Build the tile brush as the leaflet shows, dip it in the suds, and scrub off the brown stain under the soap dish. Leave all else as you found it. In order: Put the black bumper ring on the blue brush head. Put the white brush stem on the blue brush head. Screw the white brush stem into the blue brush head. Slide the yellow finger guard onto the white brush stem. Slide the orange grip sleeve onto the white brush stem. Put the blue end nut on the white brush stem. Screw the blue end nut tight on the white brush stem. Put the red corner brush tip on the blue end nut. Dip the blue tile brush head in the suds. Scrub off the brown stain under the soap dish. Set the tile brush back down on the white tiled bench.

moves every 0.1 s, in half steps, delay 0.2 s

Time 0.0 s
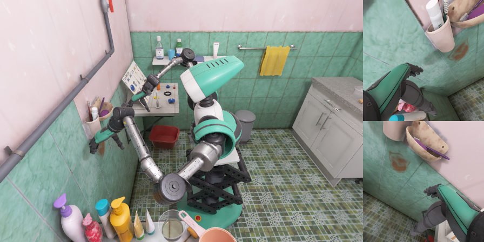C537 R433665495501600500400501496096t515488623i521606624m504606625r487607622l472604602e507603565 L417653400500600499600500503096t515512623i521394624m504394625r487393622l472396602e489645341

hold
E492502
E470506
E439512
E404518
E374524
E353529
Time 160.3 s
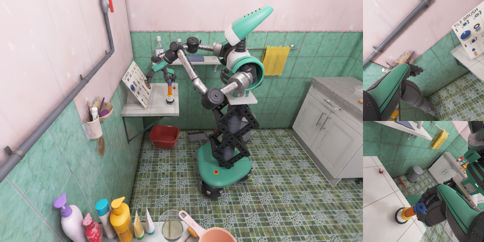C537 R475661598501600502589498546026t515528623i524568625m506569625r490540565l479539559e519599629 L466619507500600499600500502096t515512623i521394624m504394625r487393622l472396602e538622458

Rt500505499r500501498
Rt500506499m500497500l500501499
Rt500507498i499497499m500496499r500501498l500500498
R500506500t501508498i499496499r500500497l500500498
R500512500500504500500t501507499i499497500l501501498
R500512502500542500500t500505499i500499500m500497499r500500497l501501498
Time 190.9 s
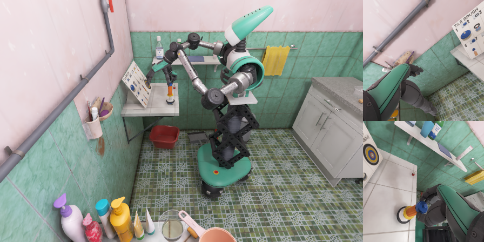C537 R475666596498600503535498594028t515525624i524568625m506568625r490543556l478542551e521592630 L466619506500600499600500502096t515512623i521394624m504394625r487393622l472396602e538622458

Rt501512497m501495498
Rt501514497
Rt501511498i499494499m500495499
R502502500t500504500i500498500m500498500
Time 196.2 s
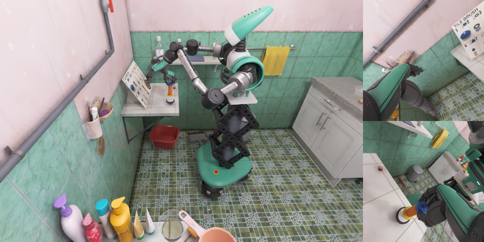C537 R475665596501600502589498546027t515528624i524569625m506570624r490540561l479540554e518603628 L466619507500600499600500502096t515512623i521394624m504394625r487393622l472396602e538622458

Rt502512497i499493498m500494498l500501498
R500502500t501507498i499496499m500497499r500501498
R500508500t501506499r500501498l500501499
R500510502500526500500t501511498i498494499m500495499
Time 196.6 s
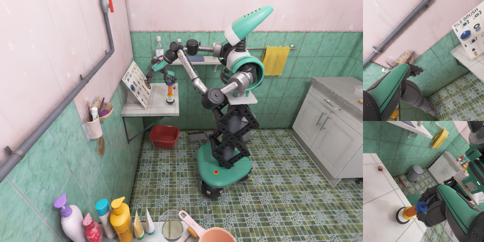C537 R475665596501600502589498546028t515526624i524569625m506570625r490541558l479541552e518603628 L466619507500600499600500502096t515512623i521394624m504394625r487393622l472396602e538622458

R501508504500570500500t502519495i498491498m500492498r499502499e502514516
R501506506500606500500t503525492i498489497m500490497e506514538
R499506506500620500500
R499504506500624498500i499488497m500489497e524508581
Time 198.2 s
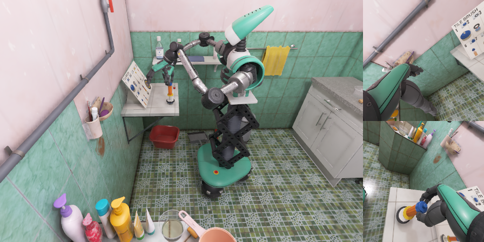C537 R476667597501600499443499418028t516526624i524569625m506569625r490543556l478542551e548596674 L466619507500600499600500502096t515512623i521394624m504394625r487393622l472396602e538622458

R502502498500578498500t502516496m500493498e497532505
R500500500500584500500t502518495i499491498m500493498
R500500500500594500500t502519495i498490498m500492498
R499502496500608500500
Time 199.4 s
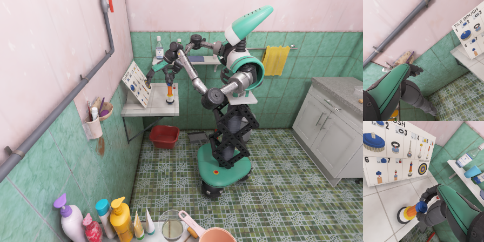C537 R475667596497600500470499595028t515526624i524569625m506569625r490543556l478542551e524599644 L466619507500600499600500502096t515512623i521394624m504394625r487393622l472396602e538622458

R499502496499598496500t502519495i498491498m500492498
R501502496500552498500t503524493i498488497m499490497e491500467
Rt503525492i498487497m499489496
Rt503524493
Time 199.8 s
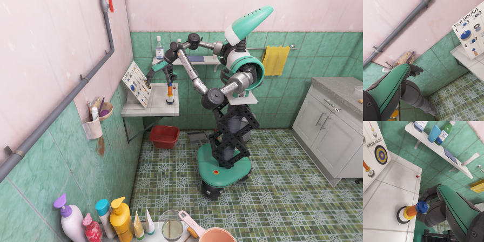C537 R475667596498600502532498595028t515526624i524569625m507570625r490543556l478542551e520594630 L466619506500600499600500502096t515512623i521394624m504394625r487393622l472396602e538622458

Rt503522493i498488497m500490497
Rt503521494i498489497
Rt502515496i499492498m500493498
R502502500t500505499i500497499m500498499e501492494
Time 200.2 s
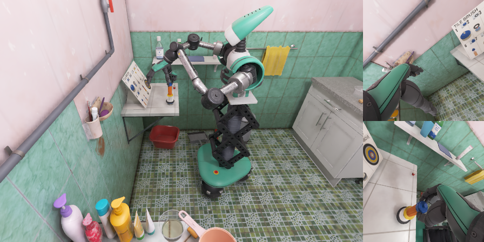C537 R475666596498600503534498594028t515526624i524569625m506569625r490543556l478542551e520594630 L466619507500600499600500502096t515512623i521394624m504394625r487393622l472396602e538622458

R502500500497492497500t499500500i500501500m500501500e503484497
R503498497498452498500t500499500m500501500e510466508
R503498497500406500500t500499500i500502500m500502500
R503496497500380502500t500498500i500502500m500502500
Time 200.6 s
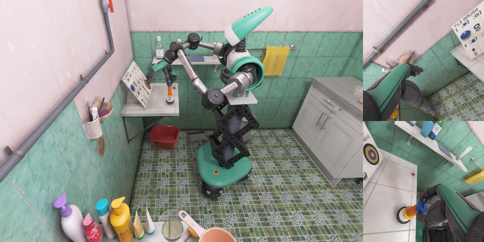C537 R475667596499600502523499597031t516525624i524570625m506571625r490543556l478542551e521590630 L466619507500600499600500502096t515512623i521394624m504394625r487393622l472396602e538622458

R504496499500374502500t500494500i500506500m500506500r500499501l500499501
R502494500500374502500t499490500i500508500m500509500r500500503l500499504
R502496500500374502500t500492500m500506500r500499504l500499503
R500498502500374500500i500503500r501497505l501499505e562520613
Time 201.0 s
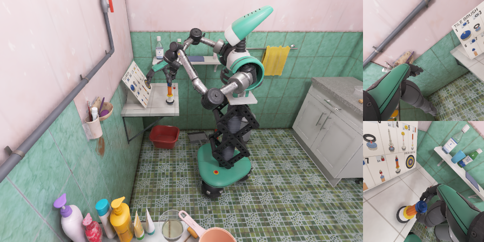C537 R476666596498600500441498581042t515519624i524576625m506577625r490542557l478541552e528584644 L466619507500600500600500502096t515512623i521394624m504394625r487393622l472396602e538622458

R501496504500376502500r500498506l501499504
R501496506500380502500l500500503
R499496506498384502500r500501503l500500502
R499500506498400500500r500500502e553514552
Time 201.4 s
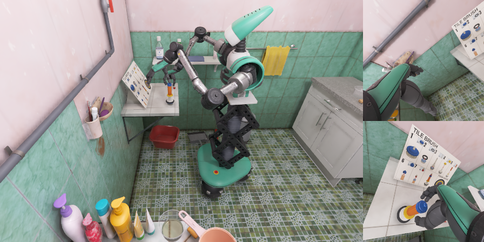C537 R476666595499600500400499507050t515515624i524579625m506579625r490540564l478540558e541588665 L466619507500600499600500502096t515512623i521394624m504394625r487393622l472396602e538622458

R497498505498418502500
R497498503498428500500l501500501
R497500505500430500500e509526514
R495498505498432500500l501499501e504550516
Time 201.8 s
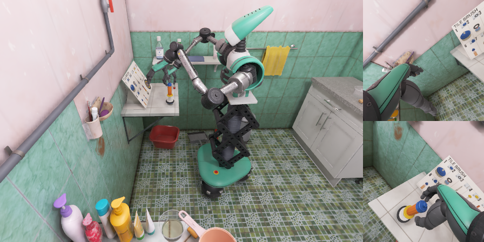C537 R476666596499600499412499452050t515514624i524579625m506579625r490540566l478540559e548591672 L466619507500600499600500502096t515512623i521394624m504394625r487393622l472396602e538622458

R495498505498430500500e495566513
R497500507500428500500e488568501
R499502506500416500500e470566484
R498500502500400500500
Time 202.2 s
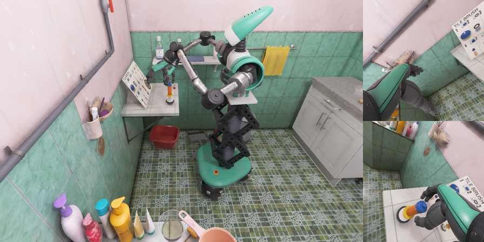C537 R476666596500600498446499416050t515514624i524579625m506579625r490540566l479539560e547602674 L466619507500600499600500502096t515512623i521394624m504394625r487393622l472396602e538623458

R498502500500386498500
R498500498500378500500
R497500497500376500500
R499500496500374500500e422500392
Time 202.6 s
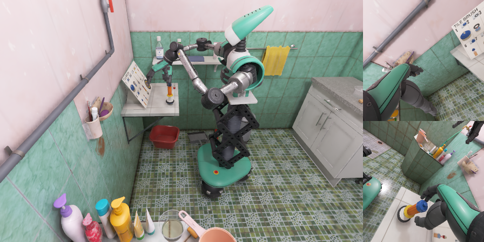C537 R475666597502600499513499401050t515514624i524579625m506579625r490540566l479539560e536610664 L466619507500600499600500502096t515512623i521394624m504394625r487393622l472396602e538622458

R501498496502400500500
R500496498502446500500
hold
hold
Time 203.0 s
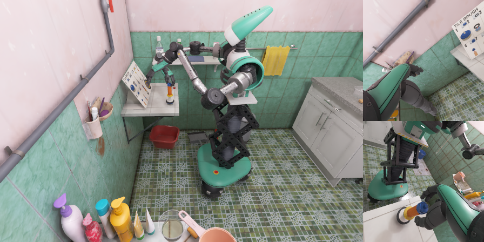C537 R475665596502600499579498439050t515514624i524579625m506579625r490540566l479539560e525610648 L466619506500600499600500502096t515512623i521394624m504394625r487393622l472396602e538622458

hold
hold
R500500498502500500500
hold
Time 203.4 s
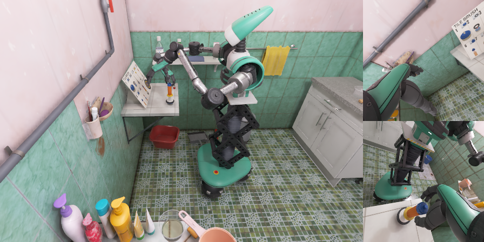C537 R475665596502600500579498439050t515514624i524579625m506579625r490540566l479539560e524610647 L466619507500600499600500502096t515512623i521394624m504394625r487393622l472396602e538622458

hold
R499500496
R500500490
hold
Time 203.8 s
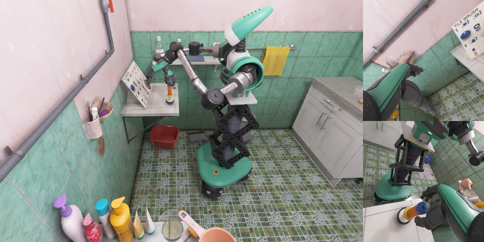C537 R475666596502600500579498439050t515514624i524579625m506579625r490540566l479539560e524610646 L466619507500600499600500502096t515512623i521394624m504394625r487393622l472396602e538622458

hold
hold
hold
Rt500503500i500497500m500498500
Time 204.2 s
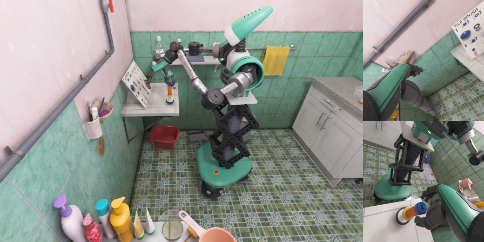C537 R475666595502600500579498439050t515514624i524579625m506579625r490540566l479539560e524610646 L466619507500600499600500502096t515512623i521394624m504394625r487393622l472396602e538622458

Rt500508500i500492500m500492500
Rt500511500i500489500m501489500
Rt500511498i499495499m500496499r500500499l500500499
Rt500499500i500499500m500499500r500501500l500501500
Rt500499500i500499500m500499500
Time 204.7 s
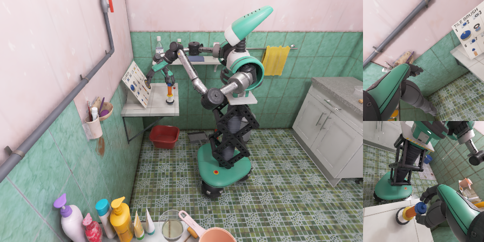C537 R475666595502600500579498439032t515524624i524571625m506571624r490540566l479539559e524610646 L466619507500600499600500502096t515512623i521394624m504394625r487393622l472396602e538622458

R500498500t501515497i499489498m500491498r500500499l500500499
Rt503534488i498482495m499483494r500500497l500500497
Rt505542481i497478492m499480491
Rt504537484i497480493m500483493r500500497l501501497
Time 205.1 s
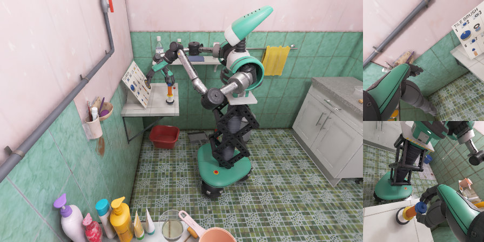C537 R475666595502600500579498439028t515525624i524569625m506568624r490540565l479539558e524610646 L466619507500600499600500502096t515512623i521394624m504394625r487393622l472396602e538622458

Rt503534487r500500497
Rt502530489i498482495m500485495l501501498
Rt502525492i499485496m500488496r500500497l500500498
Rt501518495i499489498m500491498l500500498
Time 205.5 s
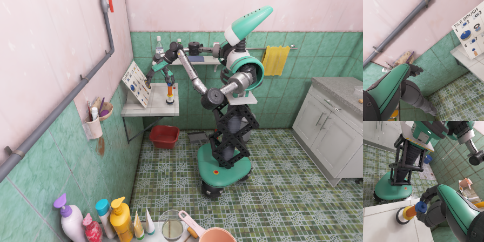C537 R475666595502600500579498439027t516526624i524568625m506568624r490540561l479540555e524610646 L466619507500600499600500502096t515512623i521394624m504394625r487393622l472396602e538622458

Rt500513497i499492498m500494498r500501497l500500498
Rt500509498i499494499m500496499r500501497l500501498
R500502500t500505499i499496499m500498499l500501498
R500506500r500501499
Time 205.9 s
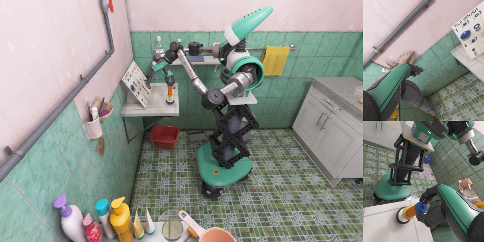C537 R475666595502600500579498439029t515524624i524568625m506568625r490541557l479541552e524610646 L466619507500600499600500502096t515512623i521394624m504394625r487393622l472396602e538622458

R500508500500526500500t500510498i499494499m500496499e511496522
R498508502500572502500t501515496i499492498m500494498r499502499e538494567
R499506506502610502500t502520494i498489497m500492497e561494599
R501504506500626500500
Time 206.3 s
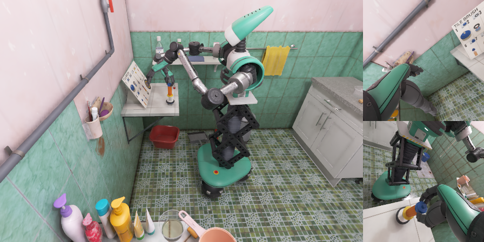C537 R475666594502600500565499424029t514524624i524568625m506568624r490542557l478541551e527610651 L466619506500600500600500502096t515512623i521394624m504394625r487393622l472396602e538622458

R501502504498624500500t503520494i498488497m500491497e578484591
R500502502498616500500t503521494
R500502500498606500500t503522493m500490497e561466554
R502502498496594501500t503522494i498487497
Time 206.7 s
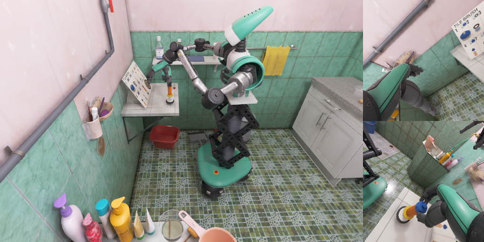C537 R475667595502600500487500401028t515525624i524568625m506568624r490543556l478541551e541607669 L466619507500600499600500502096t515512623i521394624m504394625r487393622l472396602e538622458

R502500498497584503500i498488497m499491498
R502500498498578500500t503520495
R502502498500578500500t503518496i498490498m499493498
R502502498500580500500t503515496i499491498m500494498e498498498 Le500498500
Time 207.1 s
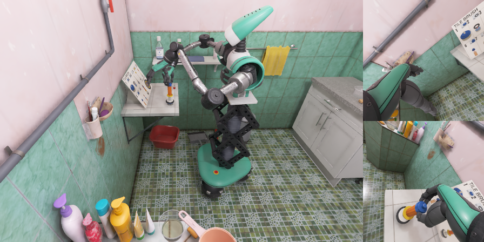C537 R475667595501600498432499426028t515525624i524568625m506568625r490543556l478541551e548601674 L466619507500600499600500502096t515512623i521394624m504394625r487393622l472396602e538622458

R502502498500582500500t502513497i499493498m500496498
R500502498500592500500t502511498i499494498m501496499
R500502498500604500500i499493498
R499502496500614500500t502513497i499492498m500495499e433492437
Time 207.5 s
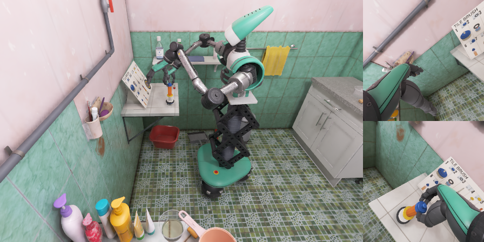C537 R475667595499600498401499485029t515524624i524569625m506568625r490543556l478541551e546601672 L466619507500600499600500502096t515512623i521394624m504394625r487393622l472396602e538622458

R501504496500622500500t502515496i499491498m500494498
R502504498502626498500e421494405
R502504498502628498500i498491498
R502504498501628496500t502516496i498490498e438508399
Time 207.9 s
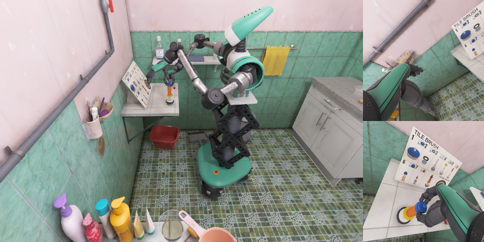C537 R475667595497600499423499564028t515525624i524568625m506568625r490543556l478541551e532600658 L466619507500600499600500502096t515512623i521394624m504394625r487393622l472396602e538622458

R503506497501626496500t502517496m500493498e450488396
R505508497501626494500e461462392
R503506497501626494500e474452393 Le500500500
R502504498501600496500e486468421
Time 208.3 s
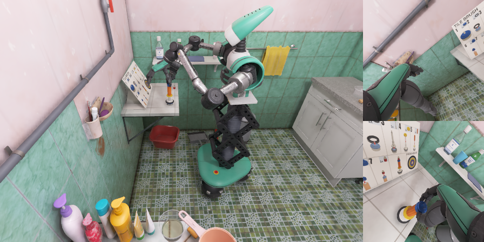C537 R475667594497600501489499599028t515525624i524568625m507568624r490543556l478541551e522597638 L466619507500600499600500502096t515512623i521394624m504394625r487393622l472396602e538622458

R502504498502554498500
Rt503515496i499491497m499494498
hold
Rt504514497i499492498
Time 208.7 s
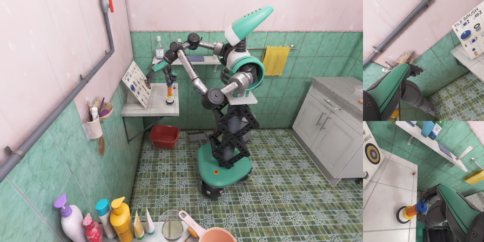C537 R475667594498600503535498594028t514525624i524568625m507568625r490543556l478541551e520593628 L466619506500600499600500502096t515512623i521394624m504394625r487393622l472396602e538622458

Rt504516496i498491498
Rt503521494i498489497m500492497
Rt502515496i499491498m500494498
R502502500t501504499i500497499m500498499
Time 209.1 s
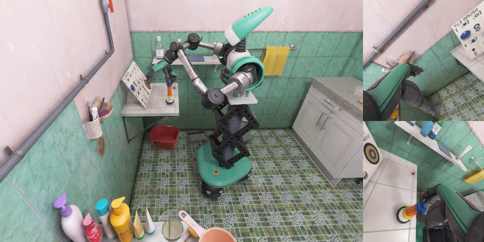C537 R475667594498600503535498594028t515525624i524569625m506568624r490543556l478541551e520593628 L466619506500600499600500502096t515512623i521394624m504394625r487393622l472396602e538622458

R502500500498490498500t500499500i500501500m500501500
R500500498498448498500t500498500m500502500
R500498498500404500500t500498500i500502500m500502500e519464539
R502496498500380500500t500498500i500502500m500503500
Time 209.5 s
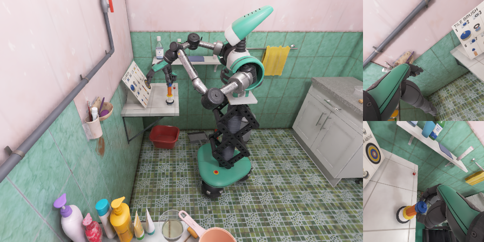C537 R475667594498600501512499599032t516523624i524570625m506569624r490543556l478541551e521592630 L466619507500600499600500502096t515512623i521394624m504394625r487393622l472396602e538622458

R504496499500376502500t500494500i500507500m500507500r500499502l500499502e536460570
R502496500500376502500t500493501i500508500m500509501r500498503
R500496500500376502500r501497504l501498505
R500496502500376502500r500499506l501499503e560512610
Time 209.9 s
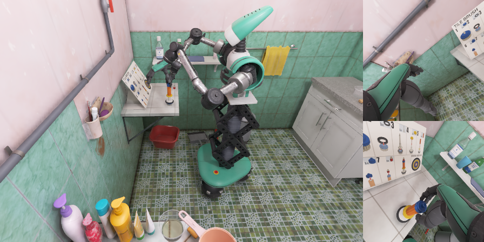C537 R475666594498600500432498574046t515516624i524578625m506577625r490541559l478540553e527584643 L466619507500600500600500502096t515512623i521394624m504394625r487393622l472396602e538622458

R501498504500376502500e567540616
R501498506500378502500r500500504l500500502
R499498506500384502500
R499498504498400500500r500500502
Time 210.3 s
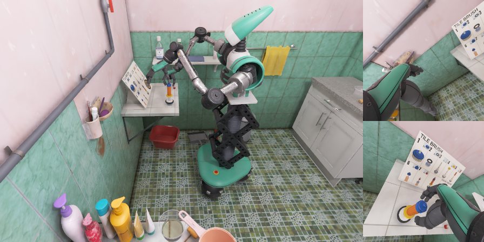C537 R475666594499600500400499506049t515515625i524579625m506579625r490541564l479540556e540589664 L466619507500600499600500502096t515512623i521394624m504394625r487393622l472396602e538622458

R497498503498416500500l500500502
R498500502498426500500r500500501
R497500503498428500500
R497500505498430500500l501500501e500544510
